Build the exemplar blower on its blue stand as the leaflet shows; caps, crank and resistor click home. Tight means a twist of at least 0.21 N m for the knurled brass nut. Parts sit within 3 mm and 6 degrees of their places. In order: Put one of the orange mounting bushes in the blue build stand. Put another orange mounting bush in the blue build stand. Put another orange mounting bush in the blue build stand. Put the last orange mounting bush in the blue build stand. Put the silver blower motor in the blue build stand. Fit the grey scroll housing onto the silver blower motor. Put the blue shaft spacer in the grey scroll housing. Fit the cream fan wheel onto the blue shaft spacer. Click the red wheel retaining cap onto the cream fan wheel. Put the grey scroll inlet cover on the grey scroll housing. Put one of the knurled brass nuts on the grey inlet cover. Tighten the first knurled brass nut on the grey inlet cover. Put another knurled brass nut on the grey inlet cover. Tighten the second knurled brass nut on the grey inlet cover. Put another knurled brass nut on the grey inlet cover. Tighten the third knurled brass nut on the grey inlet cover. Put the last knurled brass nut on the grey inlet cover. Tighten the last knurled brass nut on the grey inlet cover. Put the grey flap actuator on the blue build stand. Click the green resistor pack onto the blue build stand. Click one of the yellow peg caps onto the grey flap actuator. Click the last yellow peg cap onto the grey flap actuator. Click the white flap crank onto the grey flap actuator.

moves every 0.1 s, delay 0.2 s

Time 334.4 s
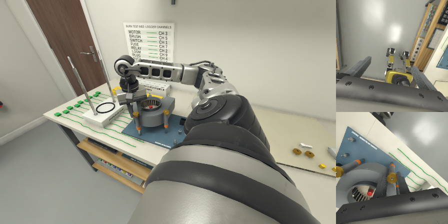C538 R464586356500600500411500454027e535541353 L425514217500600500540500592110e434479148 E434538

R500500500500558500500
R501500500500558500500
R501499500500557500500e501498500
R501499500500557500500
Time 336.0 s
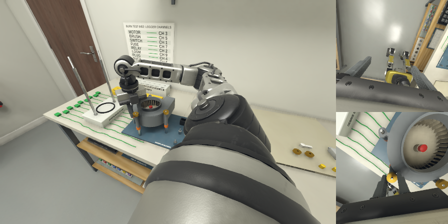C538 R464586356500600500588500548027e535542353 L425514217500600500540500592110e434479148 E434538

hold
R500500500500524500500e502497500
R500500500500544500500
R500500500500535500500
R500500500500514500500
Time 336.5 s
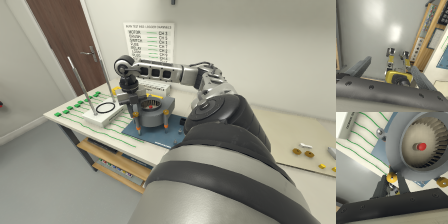C538 R464586356500600500590500545027e535541353 L425514217500600500540500592110e434479148 E434538

hold
hold
R500500500500523500500
R500500500500542500500
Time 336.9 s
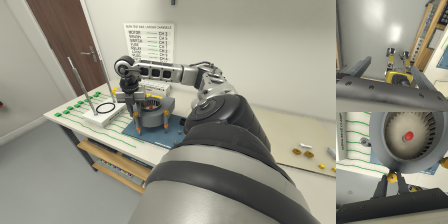C538 R464586356500600500600500506026e535541353 L425515217500600500540500592110e433479148 E434538

R500500500500534500500
hold
hold
hold
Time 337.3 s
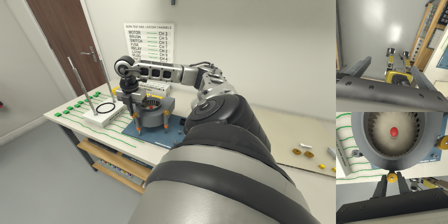C538 R464586356500600500595500469027e535541353 L425515217500600500540500592110e433479148 E434538

R501500500500502500511
hold
hold
hold
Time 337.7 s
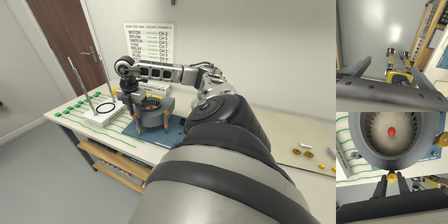C538 R464586356500600500594500467038e535541353 L425515217500600500540500592110e433479148 E434538

R499500500500488500500
R500500500500467500500
R500500500500451500500
R500500500500446500500
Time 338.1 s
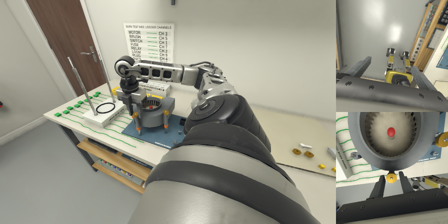C538 R464587356500600500596500472038e535541353 L425515217500600500540500592110e433479148 E434538

R500500500500445500500
R500500500500445500500
R500500500500445500500
R500500500500445500500
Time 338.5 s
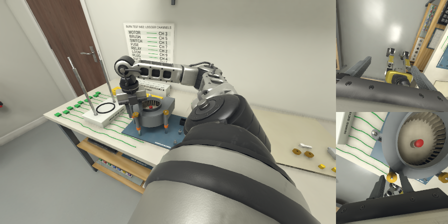C538 R464587356500600500590500544038e535541353 L425515217500600500540500592110e433479148 E434538

R503494502500456500500
R509485504500476500500
R522483508500488500500
R538490514500489500500
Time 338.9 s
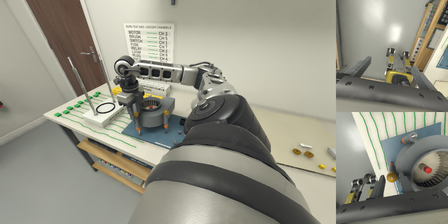C538 R464586356500600500536500593038e535541353 L425515217500600500540500592110e434479148 E434538

R550496519500487500500e548460484
R554498521500486500500e548459477
R554499521500486501500e543464473
R554499521500485500500e536467472
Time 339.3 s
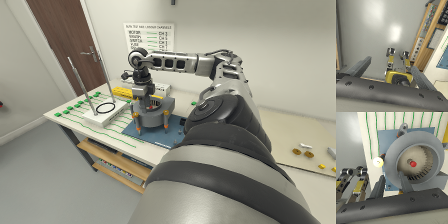C538 R476581361500600500520500598038e549529349 L425515217500600500540500592110e434479148 E434538

R554498521500485500500
R554498521500485499500
R552498520500485500500
R550499519500486500500
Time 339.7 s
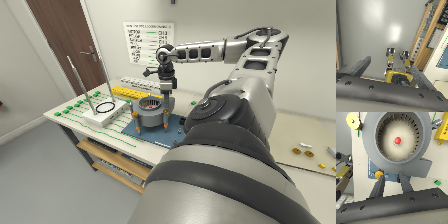C538 R501580371500600500496500600038e565514338 L425514217500600500540500592110e434479149 E434538

R543499517500488500500
R533499513500490499500
R520499508500494499500
R509500503
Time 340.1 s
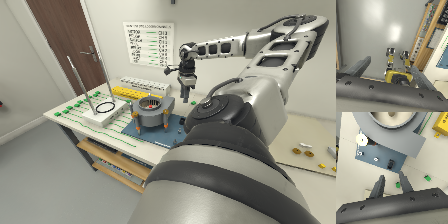C538 R520579378500600500479500598038e573509329 L425514217500600500540500592110e434479148 E434538

R502500501500499500500
hold
hold
B498500500
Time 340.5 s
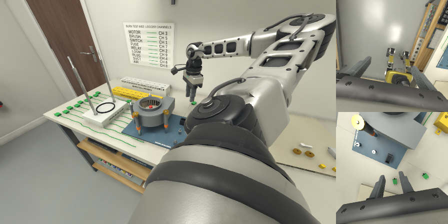C538 R528579381500600500471500596038e574509327 L425514217500600500540500592110e434479148 E434538

B492500500
B484500500
B475500500
B466500499
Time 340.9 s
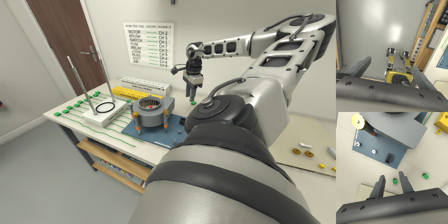C538 R528579381500600500471500596038e574509327 L425514217500600500540500592110e434479148 E434538

B459500499
B452500500
B446500500
B440500499
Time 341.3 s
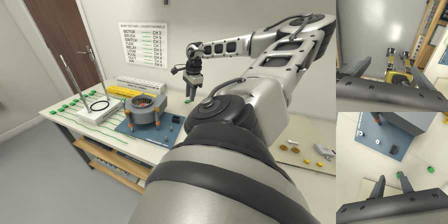C538 R528579381500600500471500596038e574509327 L425514217500600500540500592110e434479148 E434538

B436500499
B433500499
B430500499
B428500499
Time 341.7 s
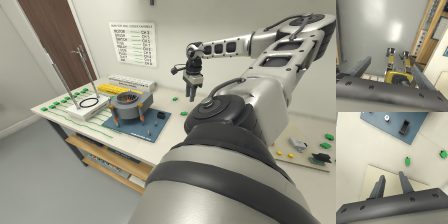C538 R528579381500600500471500596038e574509327 L425514217500600500540500592110e434479148 E434538

B428500500
B429500500
B430500499
B433500499
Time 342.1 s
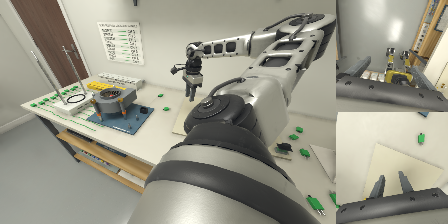C538 R528579381500600500471500596038e574509328 L425514217500600500540500592110e433479149 E434538

B437500499
B442500499
B447500499
B453500500
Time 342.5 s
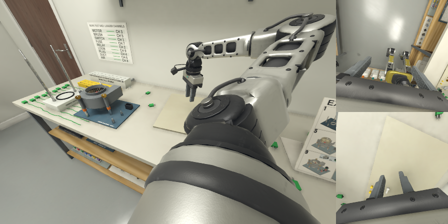C538 R528579381500600500471500596038e574509328 L425514217500600500540500592110e433479149 E434538

B461500500
B469500500
B477500499
B485500500
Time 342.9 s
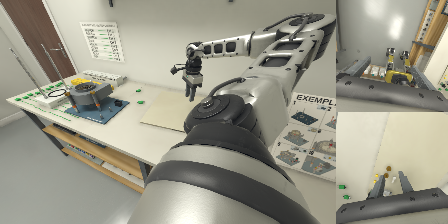C538 R527579381500600500471500596038e573509328 L425514217500600500540500592110e433479149 E434538

B493500500
hold
hold
hold
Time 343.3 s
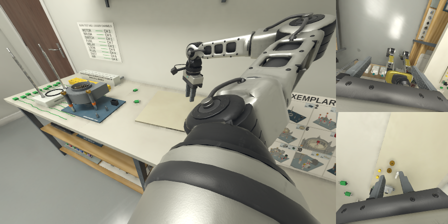C538 R527579381500600500471500596038e574509328 L425514217500600500540500592110e433479148 E434538

hold
R501520500500500500506
R501540500
R501549500
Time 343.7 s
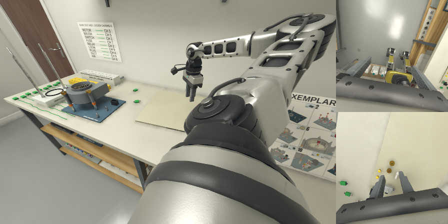C538 R528579381500600500471500596038e574509327 L425514217500600500540500592110e434479148 E434538

R502547501500501500500
R502543501
R501538500
R501529500
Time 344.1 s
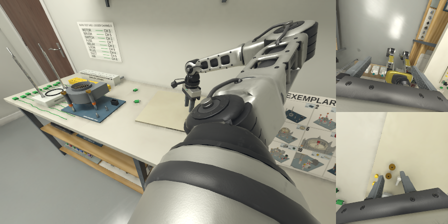C538 R528597381500600500472500596044e571512332 L425514217500600500540500592110e434479148 E434538

R500519500
R500509500
hold
hold
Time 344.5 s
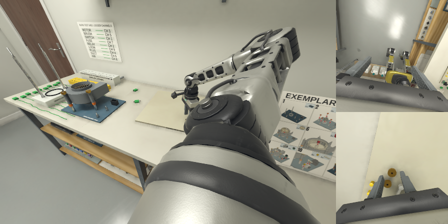C538 R529610381500600500472500596044e568516336 L425514217500600500540500592110e434479148 E434538

hold
hold
hold
R499500500
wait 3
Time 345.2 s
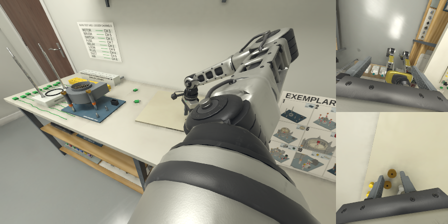C538 R529611381500600500472500596044e568516336 L425514217500600500540500592110e434479148 E434538

R501510500
R502519501e497509505
R501518501
R500511500
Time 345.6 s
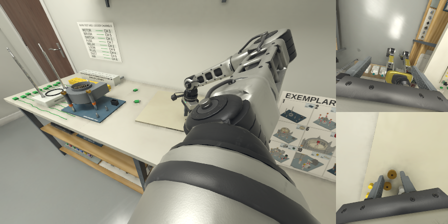C538 R529614381500600500472500596044e567516337 L425514217500600500540500592110e434479149 E434538

R501505500
hold
hold
hold
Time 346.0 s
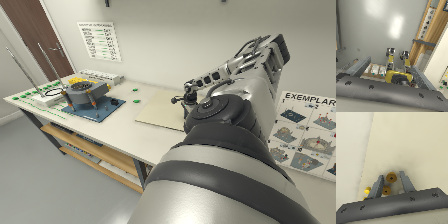C538 R529618381500600500472500596044e566519338 L425514217500600500540500592110e434479148 E434538

R499500500500500500460
R499500500500500500460
R500500500500500500465
hold
hold
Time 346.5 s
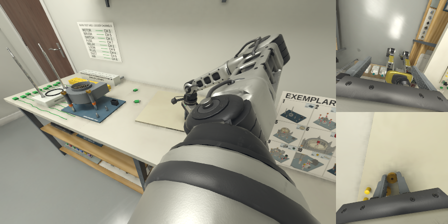C538 R529618381500600500472500596026e566519338 L425514217500600500540500592110e434479148 E434538

hold
R499491500
R499476500
R492468499500496500500
R480470497500489500500
R470475496500484500500
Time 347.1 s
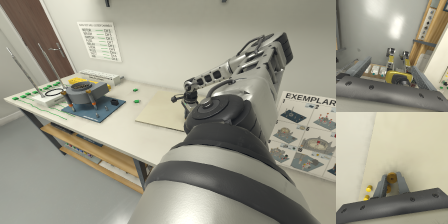C538 R529614381500600500472500596026e568517337 L425514217500600500540500592110e434479148 E434538

R466480495500482500500
R466483495500481500500
R466484496500482500500
R466483496500482500500
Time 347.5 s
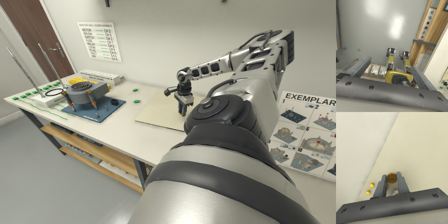C538 R518602380500600500453500588026e567517337 L425514217500600500540500592110e434479148 E434538

R466483496500482500500
R466484495500482500500
R466484495500482500500
R467483496500482500500
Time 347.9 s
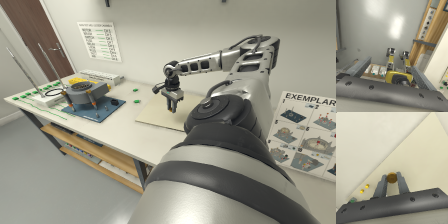C538 R503595378500600500431500572026e562520341 L425514217500600500540500592110e434479148 E434538

R467483496500482500500
R467483496500482500500
R466484496500482500500
R467484496500482500500
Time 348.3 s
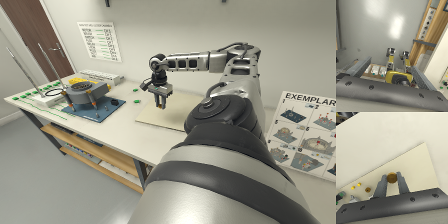C538 R489588376500600500414500552026e555526347 L425514217500600500540500592110e434479148 E434538

R469485496500484500500
R474487496500486500500
R480490497500489500500
R487494498500481501500
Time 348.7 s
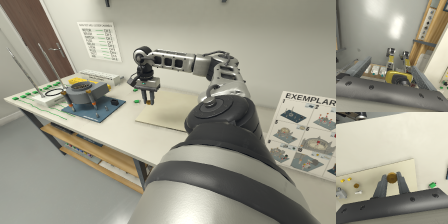C538 R475581374500600500404500528026e543533352 L425514217500600500540500592110e434479148 E434538

R494497499500464501500
R499499500500451500500
R500500500500446500500
R500501500500457500500
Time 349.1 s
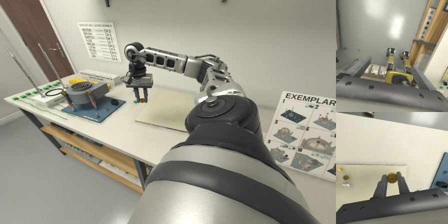C538 R469579373500600500400500504026e538536353 L425514217500600500540500592110e434479148 E434538

R500500500500478500500
hold
hold
hold
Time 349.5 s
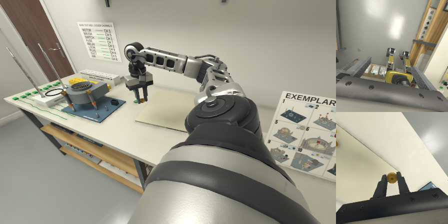C538 R469579373500600500419500441026e537536353 L425514217500600500540500592110e434479148 E434538

B502500500
B507500500
B514500500
B522500500
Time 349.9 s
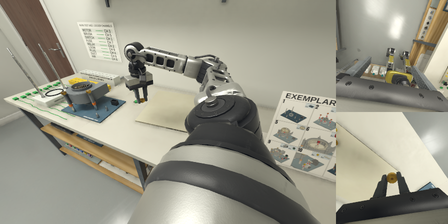C538 R469578373500600500419500441026e537536353 L425514217500600500540500592110e434479148 E434538

B530500500
B537500500
B544500500
B550500500
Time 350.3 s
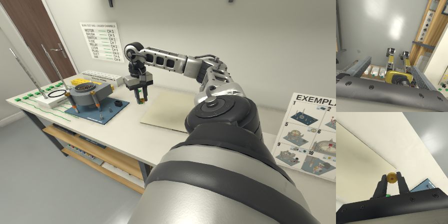C538 R469578373500600500419500441026e539536353 L425514217500600500540500592110e435479148 E434538

B555500500
B559500499
B563500499
B567500500
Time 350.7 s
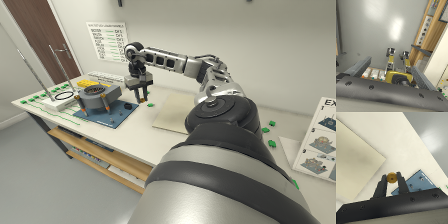C538 R469578373500600500419500441026e540536352 L425514217500600500540500592110e436479147 E434538

B570500500
B572500500
B573500500
B574500500
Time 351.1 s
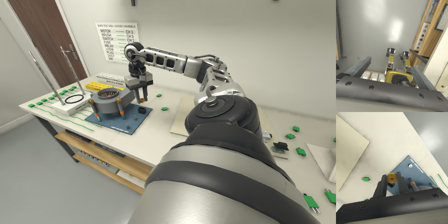C538 R469578373500600500419500441026e541536352 L425514217500600500540500592110e437479147 E434538

B573500499
B572500499
R501500500 B570500500
B567500500
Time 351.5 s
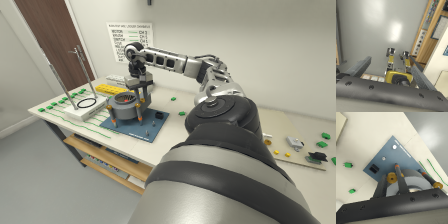C538 R469579373500600500419500441026e541536352 L425514217500600500540500592110e437479147 E434538

B563500500
B558500500
B553500500
B548500499
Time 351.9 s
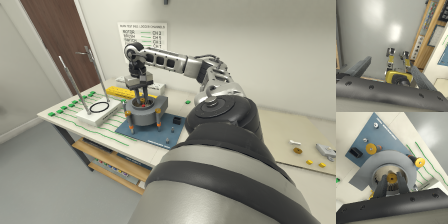C538 R469579373500600500419500441026e541536352 L425514217500600500540500592110e437479147 E434538

B542500499
B536500500
B528500500
B521500500
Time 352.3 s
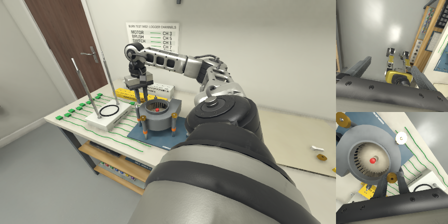C538 R469579373500600500419500441026e540536352 L425514217500600500540500592110e436479148 E434538

B513500500
B506500500
hold
hold
